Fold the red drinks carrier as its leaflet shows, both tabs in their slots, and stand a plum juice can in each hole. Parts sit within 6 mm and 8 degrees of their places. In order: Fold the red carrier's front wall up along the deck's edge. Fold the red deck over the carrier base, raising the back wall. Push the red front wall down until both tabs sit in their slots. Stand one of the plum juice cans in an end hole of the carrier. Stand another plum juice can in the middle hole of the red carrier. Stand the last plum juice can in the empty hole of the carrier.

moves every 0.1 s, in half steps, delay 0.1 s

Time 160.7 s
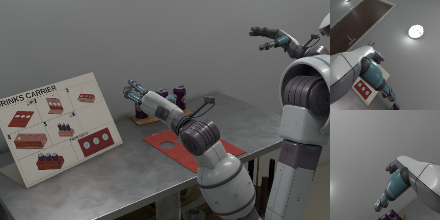C523 R593604687401495491492472596119t521486652i530630654m506630655e696718645 L485614557483500599592536516119t521513652i530370654m506370654e575725502

hold
Re517494511
Re545482526
Re564472539
Re570468544
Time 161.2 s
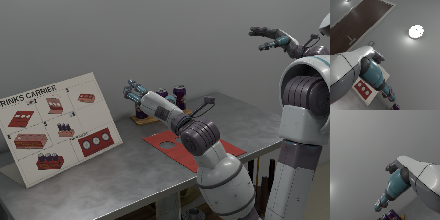C523 R593604687401495491492472596119t521486652i530630654m506630655e700717647 L485614557483500599592536516119t521513652i530370654m506370654e575725502

Re568464544
Re566462541
Re564458539
Re562456537
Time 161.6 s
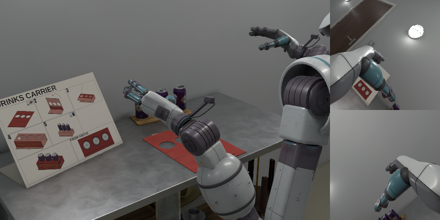C523 R593604687401495491492472596119t521486652i530630654m506630655e713710656 L485614557483500599592536516119t521513652i530370654m506370654e575725502

Re558454537
R500500500e548460531
Re527476517
hold
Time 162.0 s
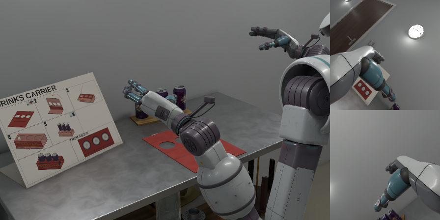C523 R593604687401495491492472596119t521486652i530630654m506630655e724702663 L485614557483500599592536516119t521513652i530370654m506370654e575725502

hold
hold
Rt522511503i501509497m500504500
Rt559547496i503525488m500520496
Rt574584475i505536478m500538488
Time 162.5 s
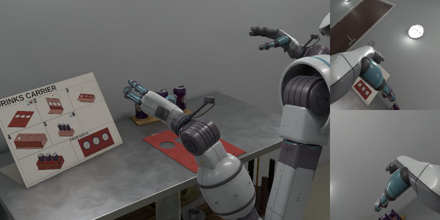C523 R593604687401495491492472596119t525488653i530631653m506631655e726701663 L485614557483500599592536516119t521513652i530370654m506370654e575725502

Rt549608450i507540469m501548477
Rt499601443i505525477
Rt475566460m501520485
Rt480526485i501500500m500507494
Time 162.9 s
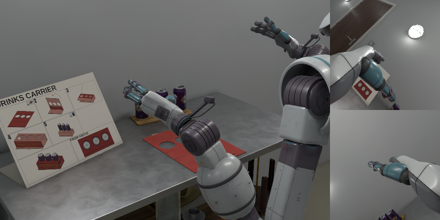C523 R593604687401495491492472596060t600597610i537674624m506680635e726701663 L485614557483500599592536516119t521513652i530370654m506370654e575725502

Rt490506499i499488510m500498501
Rt501498502i497462520m500475515
Rt504496503i496439512m500444517
Rt501496503i497440498m500432505
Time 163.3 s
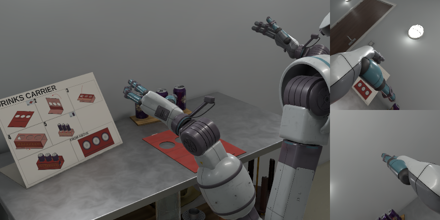C523 R593604687401495491492472596026t578624594i536662633m507679635e726701663 L485614557483500599592536516119t521513652i530370654m506370654e575725502

Rt503496503m500445493
Rt503496502
Rt504497501i500496497
hold
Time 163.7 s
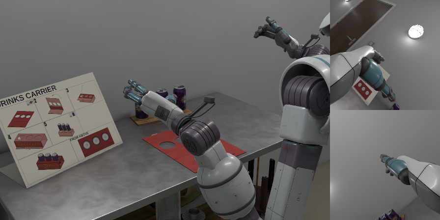C523 R593604687401495491492472596000t582619598i533602631m507606638e726701663 L485614557483500599592536516119t521513652i530370654m506370654e575725502

hold
Lt522489503i501491497m500496500
Lt559453496i503475488m500480496
Lt574416475i505464478m500462488
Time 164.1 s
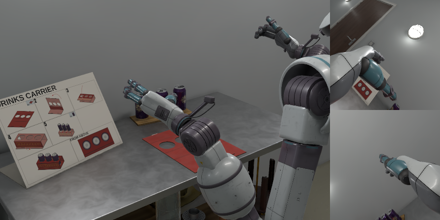C523 R593604687401495491492472596000t583618598i533601630m507605637e726701663 L485614557483500599592536516119t533509654i530366652m506368655e575725502

Lt549392450i507460469m501451477
Lt498399443i505475477m501466480
Lt475434460m500480485
Lt481472482i501497495m500491491
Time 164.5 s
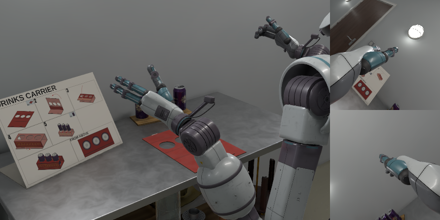C523 R593604687401495491492472596000t583618598i533601630m507605637e726701663 L485614557483500599592536516049t593390602i537325622m506318633e575725502

Lt487492497
Lt494497499i500499499
B496503501
B488509503
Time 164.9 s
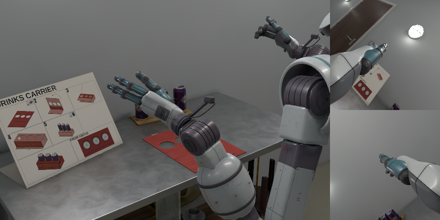C523 R593604687401495491492472596000t583618598i533601630m507605637e726701663 L485614557483500599592536516036t574373592i538323619m506311626e575725502

B478516505
B469522506
B462527508
B456531510
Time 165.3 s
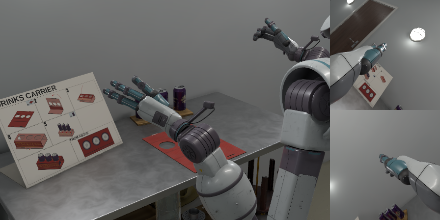C523 R589604675401495489491472596000t583618598i533601630m507605637e723701655 L483614544482501598592536517035t573372592i538323619m506311626e574725492

B451534511
B448537511
B447538511
B447537511
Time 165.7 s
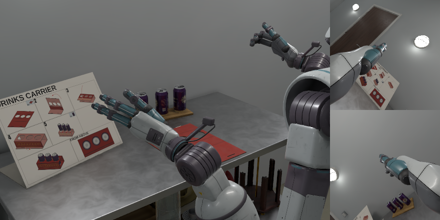C523 R580604645401495486488472595000t583618598i533601630m507605637e714701628 L478614510478500598591536520035t573372592i538323619m506311626e571725459

B449535511
B453533511
B459530509
B466525508
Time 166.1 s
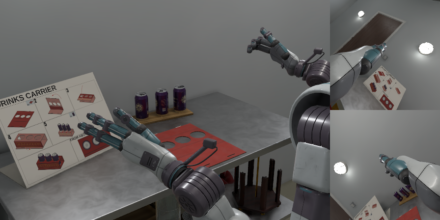C523 R574604622402495483485472595000t583618598i533601630m507605637e709701611 L476614484476500597590536522035t573372592i538323619m506311626e570725439

B474519506
B482512504
B491506501
hold
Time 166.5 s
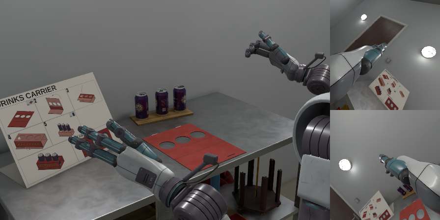C523 R571604608402495482484472595000t583618598i533601630m507605637e705701598 L474614469474500597590536524035t573372592i538323619m506311626e569725423

hold
hold
hold
hold
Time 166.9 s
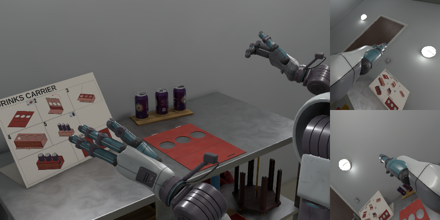C523 R571604609402495482484472595000t583618598i533601630m507605637e705701597 L474614470474500597590536524035t573372592i538323619m506311626e569725423

hold
hold
R474516503503500490500 L504506542492510508500
R450532505505498482500 L510510583483520517500
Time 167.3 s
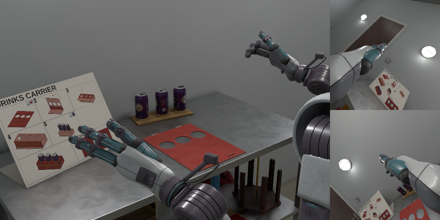C523 R571604609402496482484472595000t583618598i533601630m507605637e705701597 L475614470475501597590537523035t573372592i538323619m506311626e569725423

R432542506507498476500 L510514609479526521500e472494501
R431544508505498476500 L512516607481526521500e468492502
R436542507505498476500 L517516605481526521500e464490500
R436544507505498476500 L521518603481526521500e460488496
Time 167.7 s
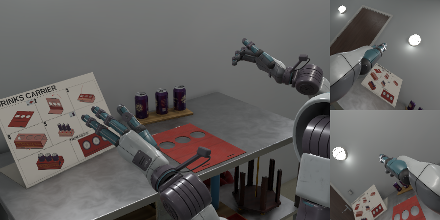C523 R558613610403511481478471593000t583618598i533601629m507605637e700696603 L478618491491512599586551502035t573372592i537323619m506310626e564724423

R436544507507500474500 L523520603479526523500e458486496
R435546509507500474500 L527522604479526523500e456484496
R437544509507498474500 L533524600479526521500e454482496
R439546509507498474500 L537528596479526521500
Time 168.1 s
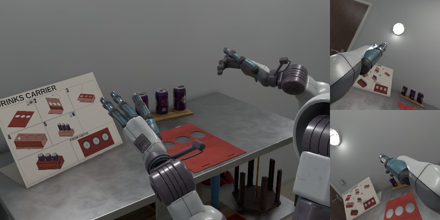C523 R545623611406528481472471592000t583618598i533601629m507605637e692690608 L483623512506526596576562479035t573372592i537323619m506310626e556721422

R439546511507498472500 L541528594479526521500
R439548511507500472500 L543530590481526521500
R441548513507500472500e457462528 L548532585481526521500e452478500
R445548513507498472500 L550534579479526521500e450476501
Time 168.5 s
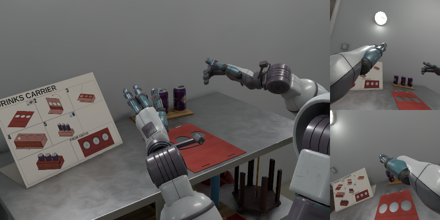C523 R533633613413546481466472590000t583618598i533601629m507605637e683684614 L492629530518541590560567457035t573372592i537323619m506310626e546717421

R447546515507498472500 L552534573479526521500e448472501
R449546513507498472500 L553536569479526521500e446470501
R451546513507498472500 L547540565481526521500
R451544513509498472500 L541540562481526521500
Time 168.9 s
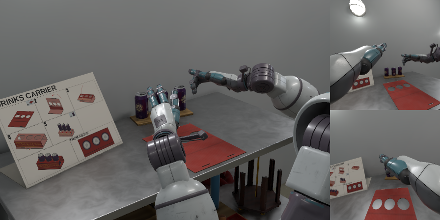C523 R522644616424562483459475588000t583618598i533601629m507605637e675677618 L503637545526557578541567438035t573372592i537323619m506310626e536711421

R455542518509500472500 L535542558479526521500
R457542518507500472500 L531544556479526523500
R459540518507500472500 L523544551481526521500
R459540516507498474500 L517544549481526521500
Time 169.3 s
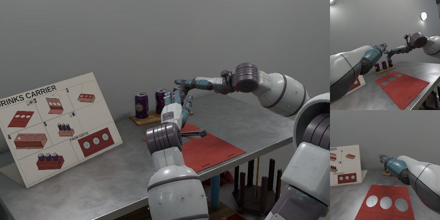C523 R513654620439578486453479586000t584618598i533601629m507605637e662669621 L511648557529573562515561422035t573372592i537323619m506310626e520701423

R463538518507498474500 L512544547479526521500
R465538518507498472500e452460508 L510544545479526521500
R465532520509498472500e450456505 L506544540481526521500
R467532518509498472500e448460501 L502544536481526521500
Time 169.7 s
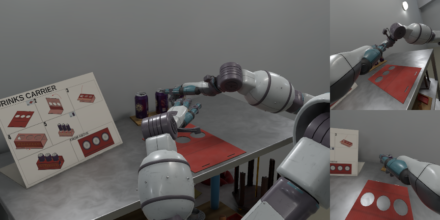C523 R506662624455589490448484584000t583618598i533601629m507605637e652661622 L513657565527585545492549413035t573372592i537323619m506310626e507690428

R469532518507500474500e448464497 L496544534481526521500
R471530521507500474500 L494544532479526521500
R471528523507498474500 L490542530479526521500
R473526523509498472500 L487538527481524523500
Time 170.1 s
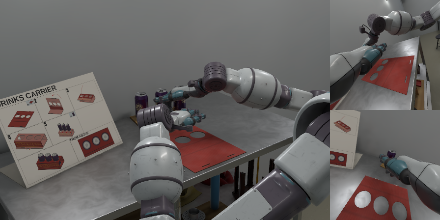C523 R501669628472596494445490583000t583618598i533601629m507605637e641654621 L512667571521594527469533411035t573372592i537323619m506310626e497681437

R473524521509498472500 L483536527481524521500
R475522521509498474500 L479536525481526521500
R477526523507500474500 L477538523481526521500
R479532521507500476500 L477542523481524521500
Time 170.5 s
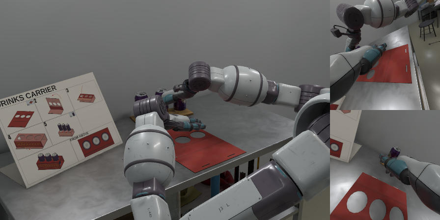C523 R497673632489599498442495581000t584618598i533601629m507605637e633648619 L508674574512598513452517414035t573372592i537323619m506310626e492677446

R483540513505498484500 L483550517485518517500
R492542508504498492500e486502493 L487556511489512511500
R498530502 L496540506496506506500
hold
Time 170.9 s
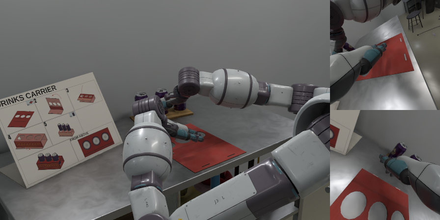C523 R495682635500600501441499581000t584618598i533601629m507605637e625646616 L504684577502600502441503419035t573372592i537323619m506310626e490675455

hold
R502500500
hold
hold
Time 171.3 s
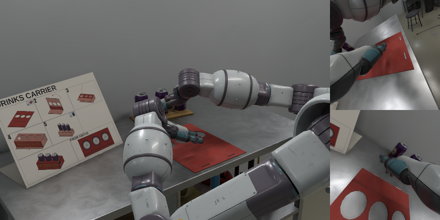C523 R495682635499600502441498581000t584618598i533601629m507605637e626646616 L504685577502600503441503419035t573372592i537323619m506310626e490676455

R502514502 L500520504
R504528502 L502538506
R504536502 L502548506
R502530500 L500542504
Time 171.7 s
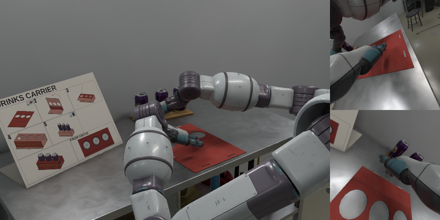C523 R495685635499600501441498581000t584618598i533601629m507605637e626648616 L504689578502600503441503419035t573372592i537323619m506310626e491677455

R502524498 L500542500
R500518498 L500542498
R500514500 L500536500
Lm500505507
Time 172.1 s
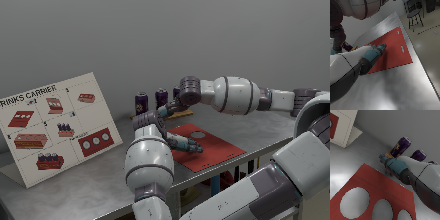C523 R496689635499600502441497581000t584618598i533601629m506605637e627651616 L504695578504600507441508419039t573372592i537320616m506304618e493680452

Li501504504m500507509
Li500504505m500509510
Rm501500502 Lm500511513
R504510498 Li500503505m500510512
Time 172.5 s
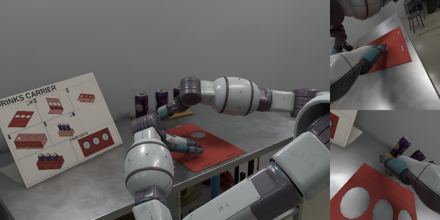C523 R496689635498600503441497581000t584618598i533601629m507605636e627651616 L504696578505600509441510420039t573372592i538320616m506305618e494681451

R513508491 Li500505506m500512514
R517508485m500499502 L502518500486502507500i500505506m500513515
R515508483e512502505 Li501504505m500514516
R511508487m499498502 Li501505506m500514516
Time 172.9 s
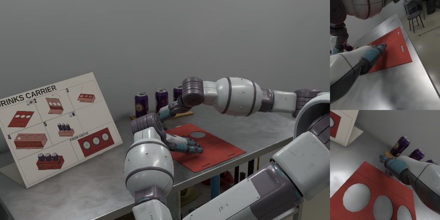C523 R498689633498600503441497581000t584618598i533601629m507606637e629652616 L504695579505599509441510420038t573372592i537321617m506306620e494681451

R509508488 Lm500512514
R507502490494502496500 Li501504504m500513515
R504490494486502491500m500494501 Li501504505m500514516
R502476496479502485500m500492500 Li501505506m500516517
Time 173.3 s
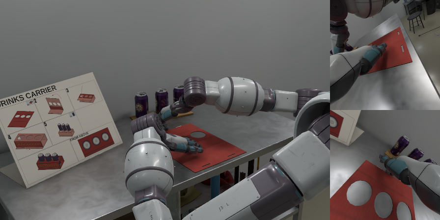C523 R500688631499600502442498581000t584618598i533601629m507611639e630651617 L504695579506599509441511420038t573372592i537321618m506306621e494681451

R502464498475500483500m500490499 Li501506506m500517518
R502450494471500478500m500489497 Li501504504
R503438490467500476500m500488497 Li500504504m499518518
R503446488473500481500m500486496 Li499505505m498518518
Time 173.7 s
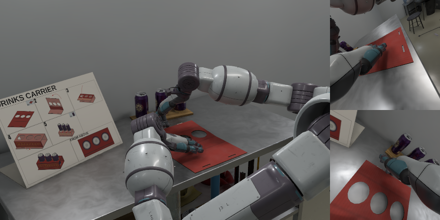C523 R501680630512598484443520580000t583618598i533601629m507612640e624645616 L505695579506599510440511420036t573372592i539323619m508308622e494681451

R503470490485500489500m500485496 Li498505505m497519519
Rm500485496 Li497505505m496519519
Rm500485496 Lm495519519
Rm500485497 L496524500i496505505m494519518
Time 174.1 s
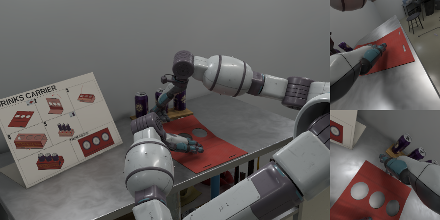C523 R501674629517595476444530577000t584618598i533601629m507609637e619639614 L505695579506599510440512421035t573372592i539324621m509309624e494681451

R500500492496500498500m500485497 Lm494519518
R507474484487500489500m500485498e484470497 Lm493520519
R513444477475500481500m500485498e468448490 Li497504505
R520426465473500481500m500484499e474430497 Lm492520518
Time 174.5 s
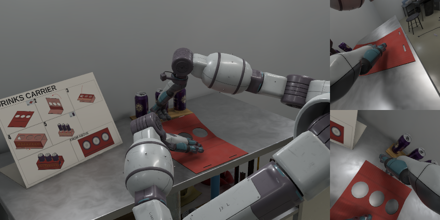C523 R502667628522592469446538575000t583618598i533601629m507606635e616634613 L505695579506599511439512422034t573372592i538325621m509310625e494681451

R524430457477500485500e494428508 Li497503504
R533442450487502489500e519434521 Li497501502m491520518
R537454446m500494503e535444528 Li497501501m491520518
R537470444494500496500m500500504e541456528 Li497501501
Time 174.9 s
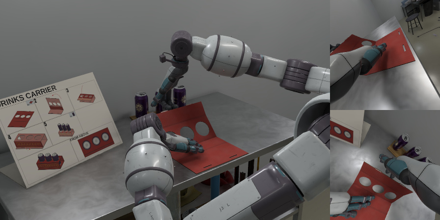C523 R507654620528588461449548572000t583618598i533601629m507593632e616623615 L505695578506599511439512422034t573372592i537324622m508310625e494681451

R535486450m500504505e541464526 Li498501501
R530502456m500506506e535470522 Li499501501m491520519
R526516461m500509507e529478518 Li499500500
R522530469m500511508e525496513 Li500501500
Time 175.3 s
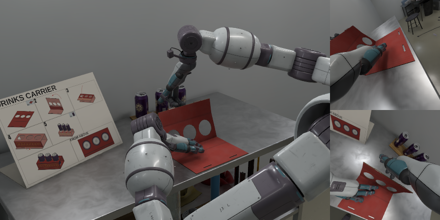C523 R514649611528588461449548571000t583618598i533601629m507590632e624614620 L505695578506599511438512422035t573372592i536324621m507310625e494682451

R517544475m500517508 Li501500500m491521519
R511560483m500520509
R504548492m500511502
R500546496500500502500m500503500
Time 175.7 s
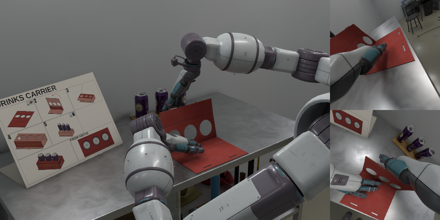C523 R517656606529587460449549571000t583618598i533601629m507607640e628615622 L505695578506599511438512422035t573372592i536323620m507310625e494681451

R498552502506500504500m500497498 Li501500500m491522519
R496556506510500507500m500495497
R494560506512500507500e516518507 Lm491522519
R496556504512500507500
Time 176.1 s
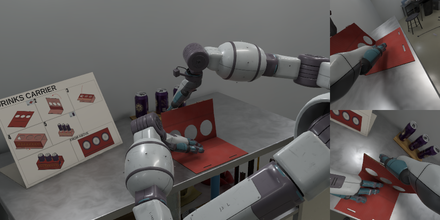C523 R517667606525590465448543573000t584618598i533601629m507606638e631621624 L505695578506599511438512422035t573372592i537323620m507310625e494681451

R496540504512500507500 Lm490522520
R494502508 Li501500499
R487464513
R475450527 Lm490523520
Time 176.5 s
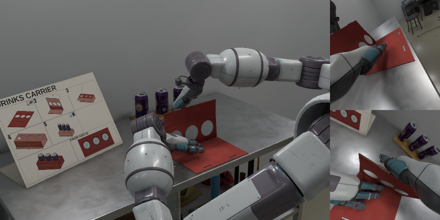C523 R517669607522592469446538575000t584618598i533601629m507606638e632622624 L505695578506599511438512422035t573372592i538323620m507310625e494681451

R458460536498498498500 L496522502
R438484539492500496500 L504504508
R420504536488500493500t500500501 L511482513
R411530521487500489500e403478437 L513462515
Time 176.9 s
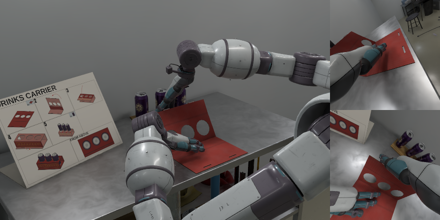C523 R508662613524591465447542574000t584618598i533601629m507606638e625618621 L506693579505599510439511422033t573372592i538323619m503315630e494681451

R412548505485500487500e394478422 L506452506m496516513
R430556492487500489500t499500500e414498427 L481460471488502505500m497513510
R455554486492500496500e441520449 L457474434494512504500m501501501
R480534491498500500500e477516479 L443484411496518502500m507486490
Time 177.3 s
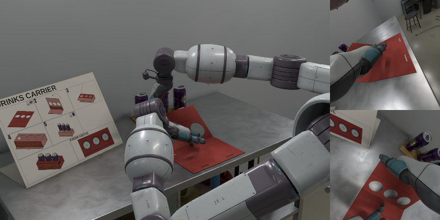C523 R493671614532584456451554568000t583618599i533601629m507606638e604615606 L505685577502600504438504422023t573372592i538323619m498334646e491677456

R494514496 L441486409498518500500m508482486
R500502502 L439488411498518500500m507485487
L440496417498518500500m503492492
L455518438498514500500i499500500m501494493
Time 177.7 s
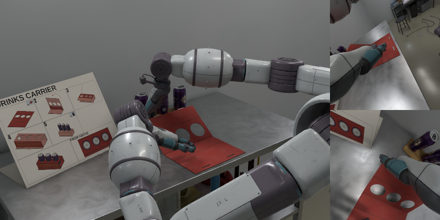C523 R491674613531584456451554568000t583618599i533601629m507606638e601617603 L493682559502600503428504430032t573372592i538323619m506315632e489669441

L476540463498508500500
L491536486
L496516496
L498500500498500500500
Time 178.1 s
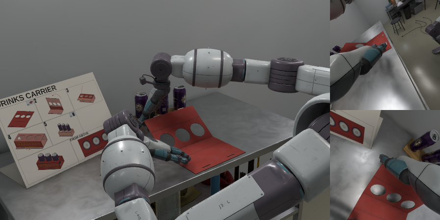C523 R491674613531584456451554568000t583618599i533601629m507606638e601617603 L488688552502600503425504434035t573372592i537323619m506311626e489667434

hold
L500500500
R497504510498498498500 L503482510500494500500
R490512530498496498500 L506446532500486500500
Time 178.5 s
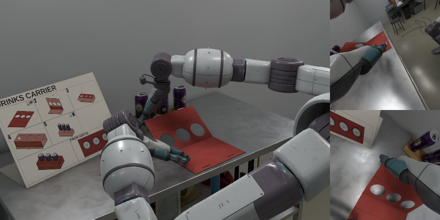C523 R491674613531584456451554568000t583618599i533601629m507606638e601617603 L488688552503600502425503434035t573372592i537323619m506311626e489667434

R498518544498494498500 L505430558500478500500
R516518545 L502448580500476500500
R524512535 L501476594500478500500
R517504521500500500500 L501494602502480500500
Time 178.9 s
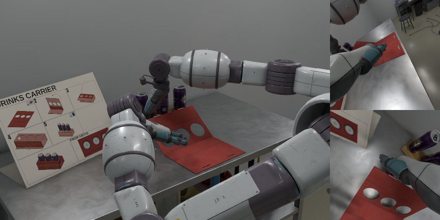C523 R492677621534583456450556566000t583618599i533601629m507606638e598618600 L489677564503600502435503424035t573372592i537323619m506311626e487667443

L495506596502484500500
L484518579502490500500
L477528559502494502500
L478536541
